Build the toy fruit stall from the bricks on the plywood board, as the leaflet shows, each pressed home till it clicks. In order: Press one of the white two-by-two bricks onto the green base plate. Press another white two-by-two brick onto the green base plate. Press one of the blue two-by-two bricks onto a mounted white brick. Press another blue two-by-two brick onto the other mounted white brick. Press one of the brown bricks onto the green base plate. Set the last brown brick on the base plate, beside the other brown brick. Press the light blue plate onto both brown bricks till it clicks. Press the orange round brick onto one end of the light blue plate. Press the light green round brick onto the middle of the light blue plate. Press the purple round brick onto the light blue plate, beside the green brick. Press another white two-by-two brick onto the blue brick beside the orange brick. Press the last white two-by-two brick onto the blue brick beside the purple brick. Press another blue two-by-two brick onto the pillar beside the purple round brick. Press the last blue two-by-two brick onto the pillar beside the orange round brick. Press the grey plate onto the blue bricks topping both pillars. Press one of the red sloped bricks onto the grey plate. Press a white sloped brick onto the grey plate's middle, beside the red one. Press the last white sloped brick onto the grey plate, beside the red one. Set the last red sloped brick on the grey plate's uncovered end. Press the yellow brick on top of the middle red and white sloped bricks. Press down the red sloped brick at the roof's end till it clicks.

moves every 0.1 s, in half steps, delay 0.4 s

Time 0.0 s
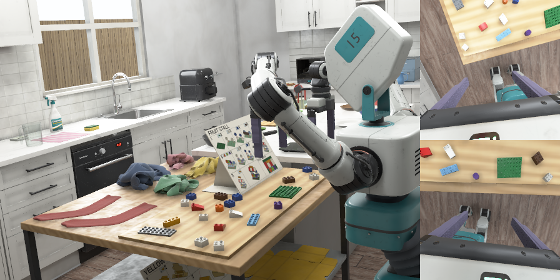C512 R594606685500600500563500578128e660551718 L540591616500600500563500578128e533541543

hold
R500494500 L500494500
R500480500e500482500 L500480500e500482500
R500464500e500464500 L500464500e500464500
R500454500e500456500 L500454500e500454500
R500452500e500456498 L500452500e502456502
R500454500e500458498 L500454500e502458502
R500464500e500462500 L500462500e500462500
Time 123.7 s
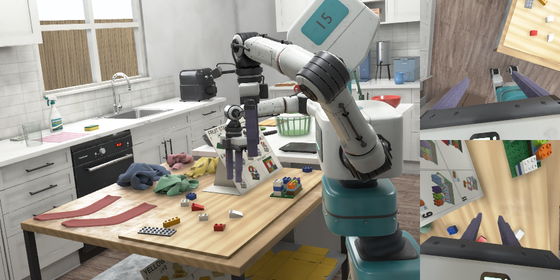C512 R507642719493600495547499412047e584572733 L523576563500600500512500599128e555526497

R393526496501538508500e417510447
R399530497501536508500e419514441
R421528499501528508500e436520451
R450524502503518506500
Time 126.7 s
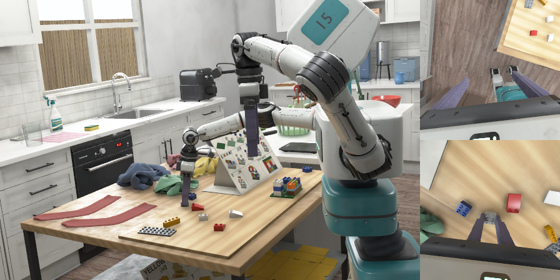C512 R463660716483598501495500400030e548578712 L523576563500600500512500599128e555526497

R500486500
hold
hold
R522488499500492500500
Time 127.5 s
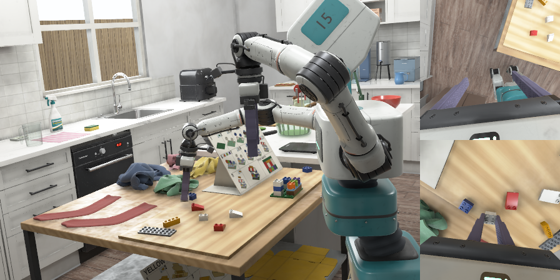C512 R463655716483599501496500400030e551575714 L523576563500600500512500599128e555526497

R602470511498470498500
R602476515500468498500
R603480518500468498500
R603488522500470496500
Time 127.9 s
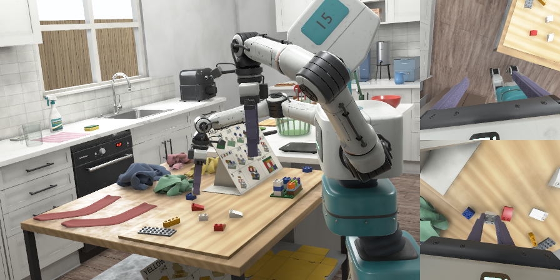C512 R480648717482598498514501401030e569571727 L523576563500600500512500599128e555526497

R604494526500470496500
R602498531500468498500
R601500535498468498500
R601500535498470496500
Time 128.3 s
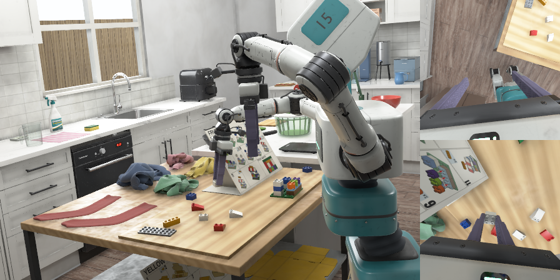C512 R502643721482598494536501407030e591574735 L523576563500600500512500599128e555526497

R603502535500470496500
R601504537500468498500e583544485
R601506537500468498500e578552479
R601508537500470498500
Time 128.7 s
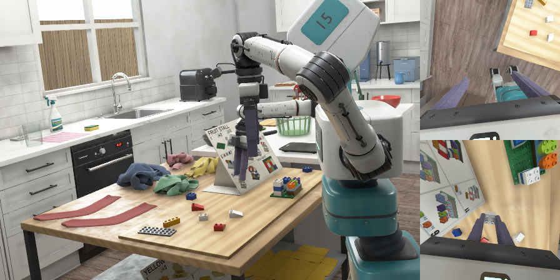C512 R524642727485598490557500418030e612582737 L523576563500600500512500599128e555526497

R599510537500470498500
R597512539500470498500
R587514536500472498500e553510474
R561518527502480496500e538500482
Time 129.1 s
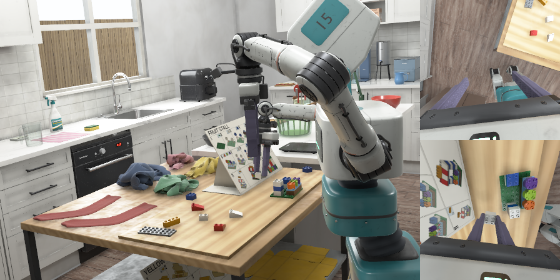C512 R546643735487598487574501433030e629592732 L523576563500600500512500599128e555526497

R534518516502490498500e521498490
R515514506500496498500
R504510502
hold
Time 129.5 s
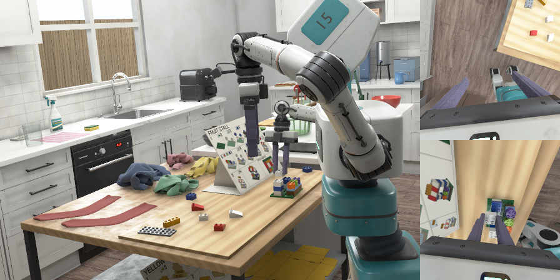C512 R565646743490598484587501450030e641595727 L524576563500600500512500599128e555526497

hold
hold
hold
hold
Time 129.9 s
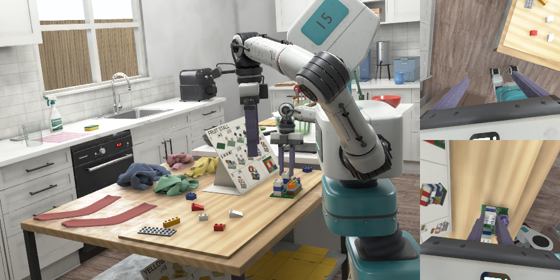C512 R568648744492598485588500453030e642595726 L523576563500600500512500599128e555526497

R496504500
R492504501
hold
R496504500
R498506500
R498510500
R500514500
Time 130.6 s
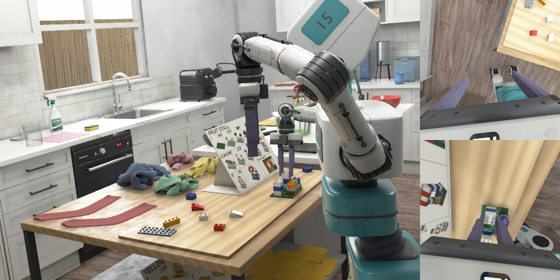C512 R567648744492598484588499453030e641595727 L524576563500600500512500599128e555526497

R500518500
R502520500
R502518500
R502510500
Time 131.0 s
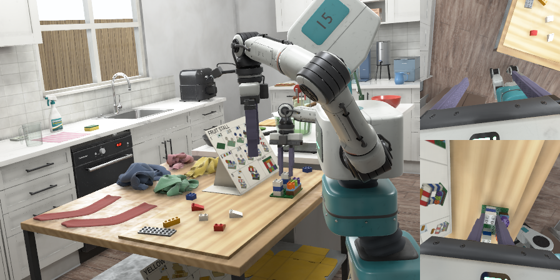C512 R567649744492598485588500453030e641595726 L524576563500600500512500599128e555526497

R502502500
R502500500500500500500
hold
hold
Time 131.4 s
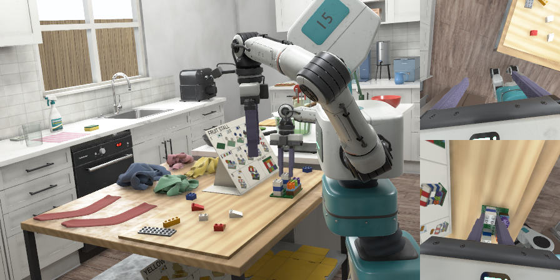C512 R567649744492598485588500453030e642595726 L523576563500600500512500599128e555526497

hold
R500500500500500500510
R500500500500500500507
hold
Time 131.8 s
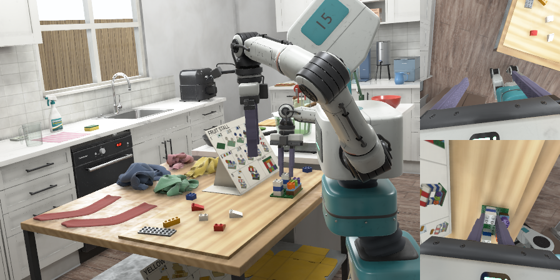C512 R568649744492598485588500453030e642595726 L523576563500600500512500599128e555526497

hold
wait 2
R500496500
R500478500
R502462504
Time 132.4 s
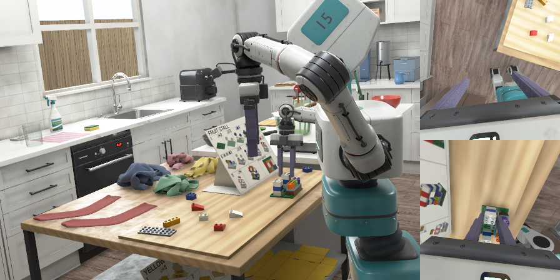C512 R568649744492598485588500453037e642595726 L523576563500600500512500599128e555526497

R510468519502504498500e498482504
R523484542504510498504e510474499
R536498566504516498500e510484497
R548504585506522495507e509496495
R551508593507524495500e500500500
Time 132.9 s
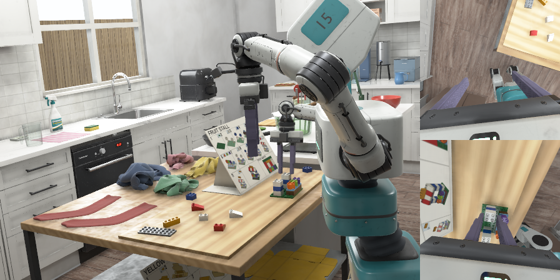C512 R568644745492598485588500452037e642593727 L523576563500600500512500599128e555526497

R553510593507524495503
R553514595507524495500
R553516595507524493500
R551522595507524493500e477492513
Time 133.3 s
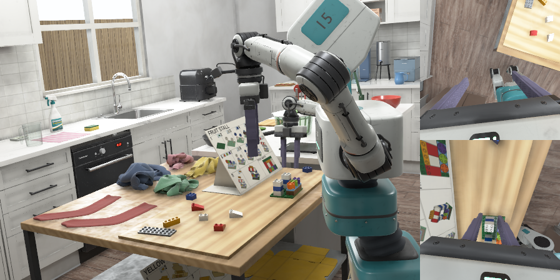C512 R577643760492599489581500441044e643591726 L523576563500600500512500599128e555526497

R551526593507524493500e470496516
R551528591507522493500e462496518
R548526585507520493500
R536526564507516493500
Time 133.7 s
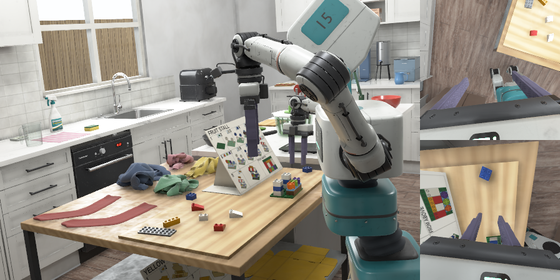C512 R588646780495600494569499427047e640588728 L523576563500600500512500599128e555526497

R521524542506512495500
R508514521
R503504508
hold
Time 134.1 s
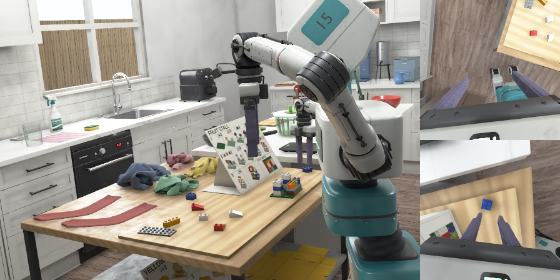C512 R598652799498600498556499417047e630587732 L523576563500600500512500599128e555526497

hold
hold
R500510500
R502522500502500498500
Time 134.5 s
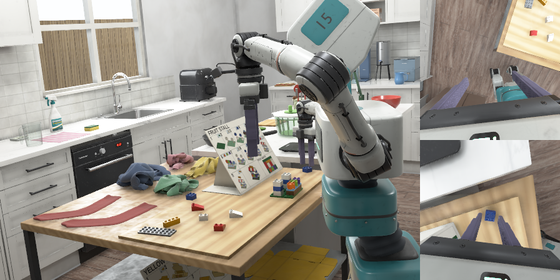C512 R600655803500600499553500415047e628586733 L523576563500600500512500599128e555526497

R502526500
R500522500
R500516500
R500510500
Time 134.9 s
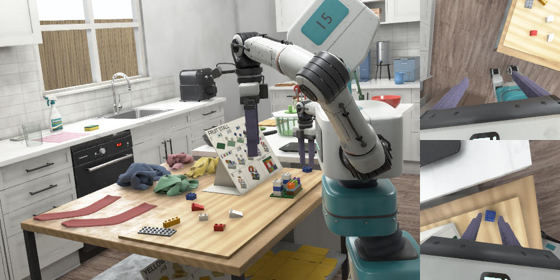C512 R600656803500600500553500415047e629586733 L523576563500600500512500599128e555526497

R500504500
hold
R498500500500500500472
hold
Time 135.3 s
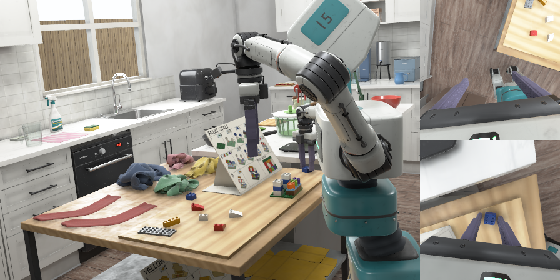C512 R601661802501600500553500415047e629587733 L523576563500600500512500599128e555526497

R500500500
hold
hold
hold
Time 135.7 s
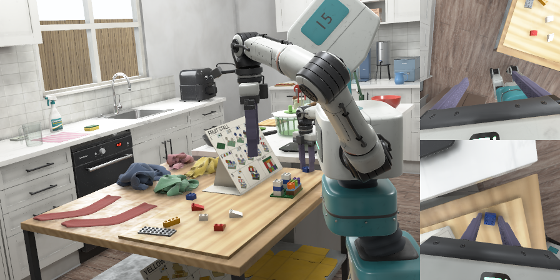C512 R600661803501600500553500415039e628587733 L523576563500600500512500599128e555526497

R500498500
R500492500
R500484500
R500478500
R502476500
R502486500
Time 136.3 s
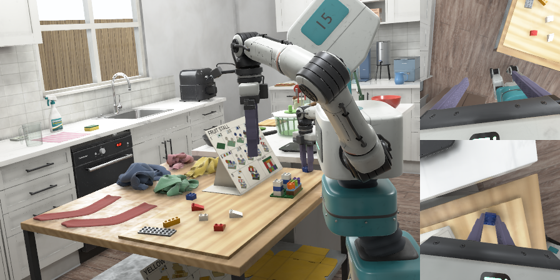C512 R600661803501600500553500415030e629587733 L523576563500600500512500599128e555526497

hold
R498500500
hold
R498498496
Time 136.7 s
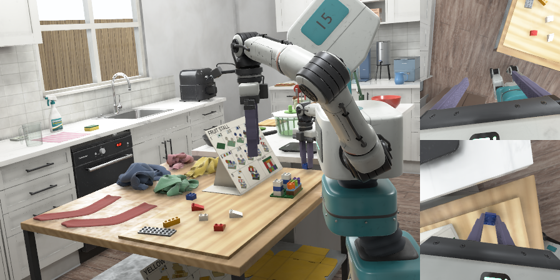C512 R601656803501600501553500415030e629586733 L523576563500600500512500599128e555526497

R488486479500494500500
R477470456500488500500e537510486
R464460434500482500500
R454458419498478500500
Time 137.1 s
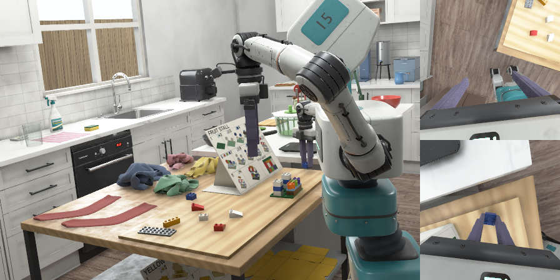C512 R600656802501600500553500415030e629586733 L523576563500600500512500599128e555526497

R450460411496476500500
R449464407496476500500e523508487
R447470405498476500500
R447476405498476500500e511490495
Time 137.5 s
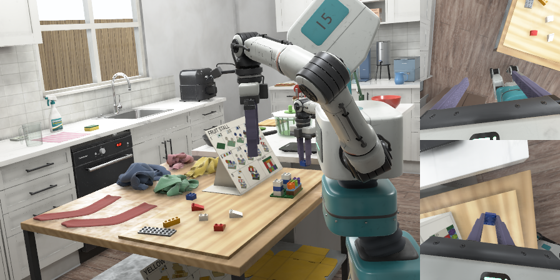C512 R594649792501600502562501421030e638587729 L523576563500600500512500599128e555526497

R447484403496476500500
R445494402496476500500
R445502404496478500500
R450508411496480500500
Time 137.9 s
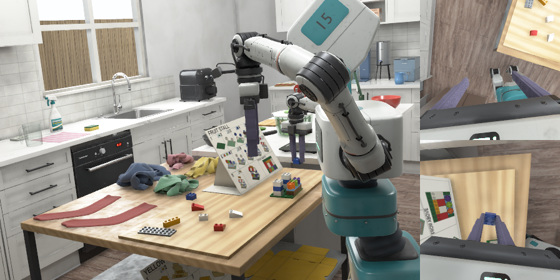C512 R583642772501600502575501434030e643587727 L523576563500600500512500599128e555526497

R465514438496484500500e491506505
R480520464498490500500
R490516485
R497512494
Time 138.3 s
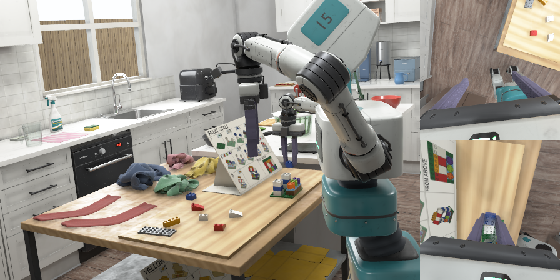C512 R572641751501600501585500447030e642585727 L523576563500600500512500599128e555526497

hold
hold
hold
hold
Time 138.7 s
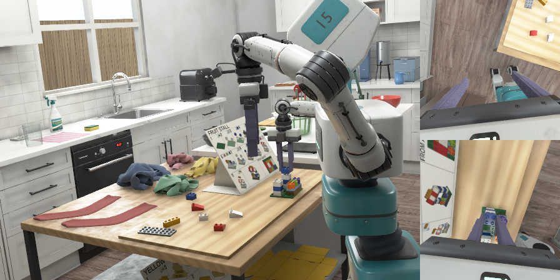C512 R568644744501600501588500453030e640586728 L523576563500600500512500599128e555526497

hold
R500502500
hold
R500506500
R500510500
R500514500
R500518500
R500522500498500500500
R500520500
R500512500
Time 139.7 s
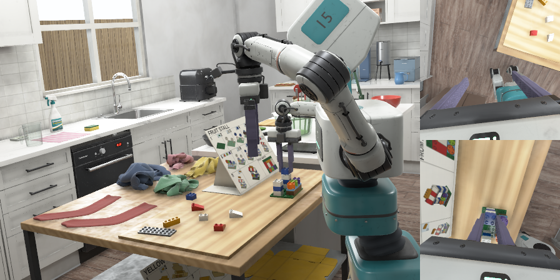C512 R568644744500600501588500452030e641586728 L524576563500600500512500599128e555526497

R500504500
R500502500
hold
hold
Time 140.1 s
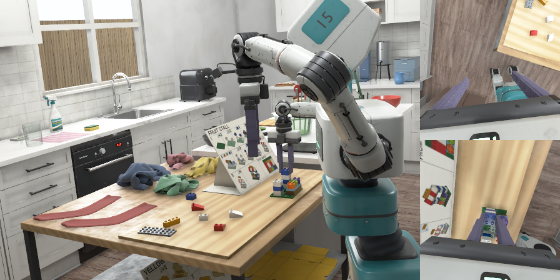C512 R568645744500600501588500452030e641586728 L524576562500600500512500599128e555526497

R500502500500500500510
R500502500500500500507
hold
hold
R500490500
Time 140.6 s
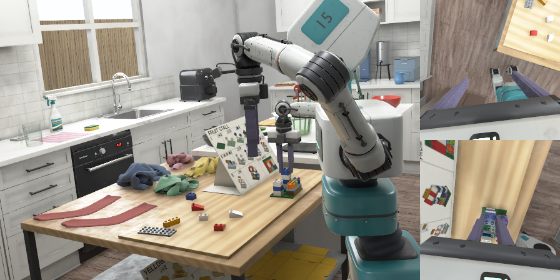C512 R568645744500600501588500452030e641586728 L523576563500600500512500599128e555526497

R500470500
R494462501500500500503
R488466501500502500500
R470474501500506500510
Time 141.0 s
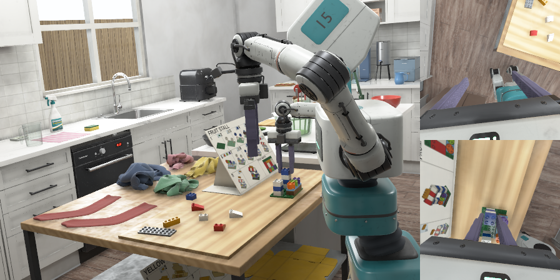C512 R568645744500600500588500452037e641586728 L523576563500600500512500599128e555526497

R448478502500512500500
R440484503500512500500e438492525
R446488502500510500500e448496518
R464492502500508500500e465496512
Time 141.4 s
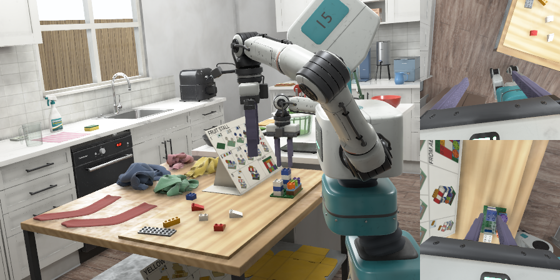C512 R565637744500600500587500451048e637585730 L524576563500600500512500599128e555526497

R484496502e484498504
hold
R500500500
hold
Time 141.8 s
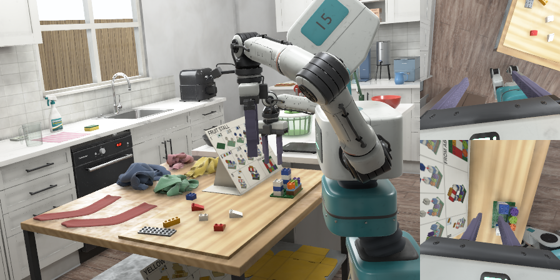C512 R554634745500600500583500444047e626583734 L523576563500600500512500599128e555526497

B500500504
B500500516
B500500534
R498500498 L500500498 B500500550
R496500498 B500500560
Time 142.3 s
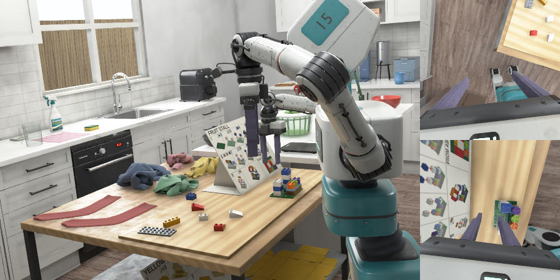C512 R553634745500600500583500444047e625583734 L523576563500600500512500599128e556526497

R498500498 B500500565
B500500564
L502500498 B500500558
B500500547
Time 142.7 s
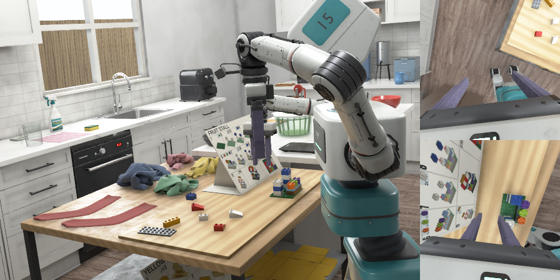C512 R537634737500600500589500453047e606583735 L528576553500600500501500600128e570526491

L500500500 B500500532
R500500502 L498500502 B500500514
R502500504 L498500504
hold
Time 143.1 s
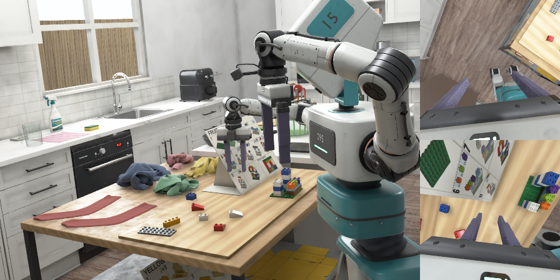C512 R512634721500600500596500471047e582583732 L538576538500600500482500598128e590527485

hold
hold
R477512511500504500500
R452524524500510500500
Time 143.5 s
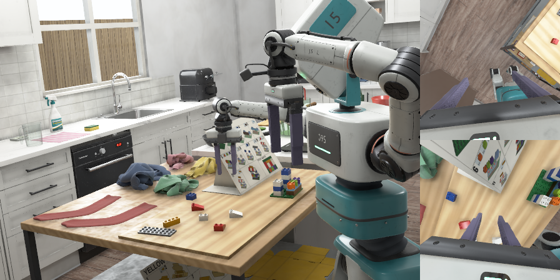C512 R507634718500600500597500474047e579583731 L540576536500600500478500598128e592526485

R429536534500516500500
R416542538500518500500
R410544540500520500500
R408544541502520502500
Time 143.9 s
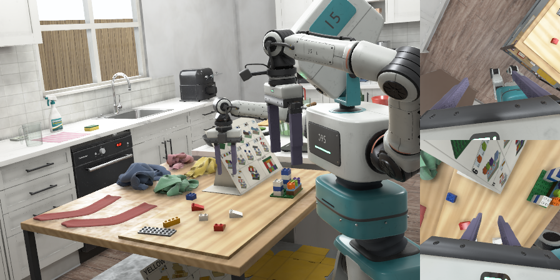C512 R504636719500600500596500472047e575583731 L540576536500600500478500598128e592526485

R410544538502520502500
R416544536502518502500
R435538528502514502500
R458530519502508502500
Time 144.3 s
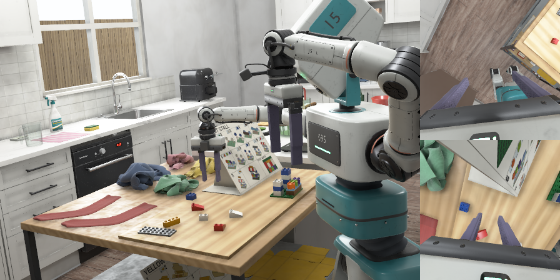C512 R486645728501600499591498459047e558581727 L540576536500600500478500598128e592526485

R479516510502504504500
hold
hold
R500500500500500500500
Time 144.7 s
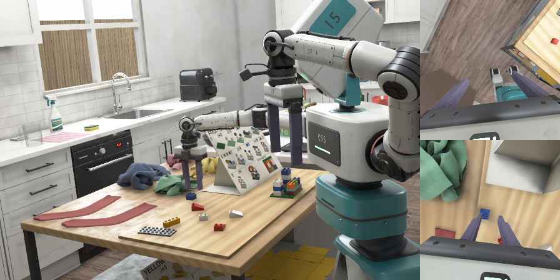C512 R470653734501600500586499448047e542582719 L540576536500600500478500598128e592526485

hold
hold
hold
R500512500
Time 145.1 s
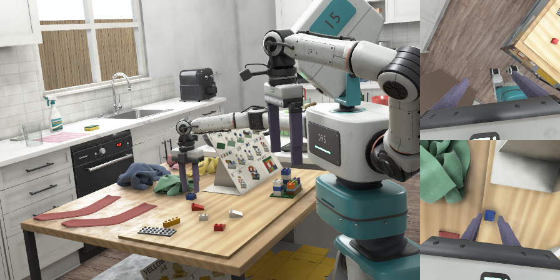C512 R469655735500600500585500448047e542583719 L540576536500600500478500598128e592526485

R500522502498502500500
R500524502
R500522500
R500516498
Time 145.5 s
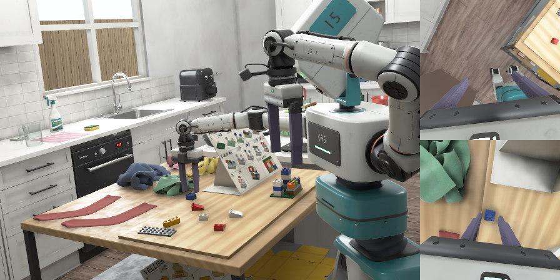C512 R469656735500600500585500448047e542583719 L540576536500600500478500598128e592526485

R500510498
hold
R500502500
R500500500500500500472
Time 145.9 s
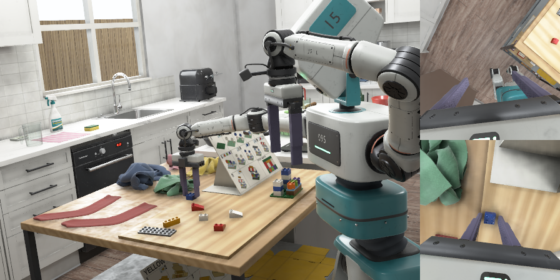C512 R469660735500600499585499447047e541584718 L540576536500600500478500598128e592526485

hold
hold
hold
hold
hold
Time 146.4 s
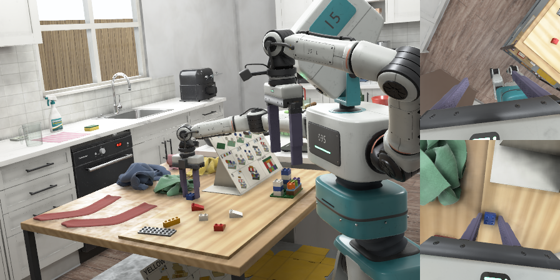C512 R469661735500600499585499447047e541584718 L540576536500600500478500598128e592526485

hold
R500492502
R500482502
R500476500
R500476498
R500486500
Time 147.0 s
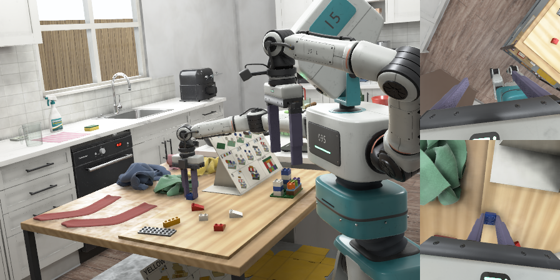C512 R469661735500600499585499447030e541584718 L540576536500600500478500598128e592526485

hold
hold
R500500500
R504498498
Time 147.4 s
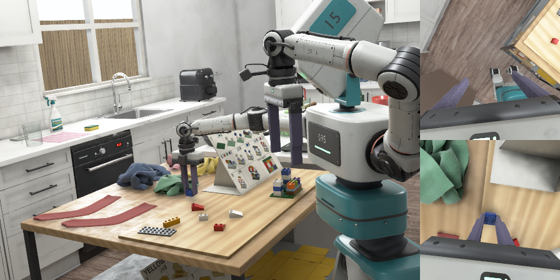C512 R469656735500600499585500447030e542583719 L540576536500600500478500598128e592526485

R521486490
R544474481500498500500
R569464472
R589462466500498500500
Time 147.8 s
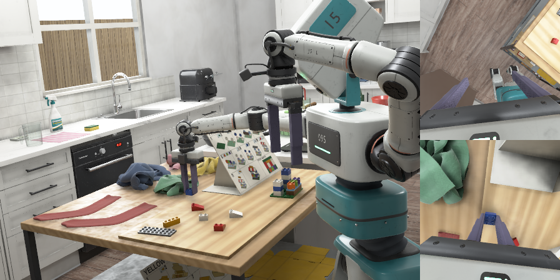C512 R469656735500600499585499447030e542583719 L540576536500600500478500598128e592526485

R599462465
R601466466498498498500
R601470470e591510518 Le500500500
R604476476498498496500
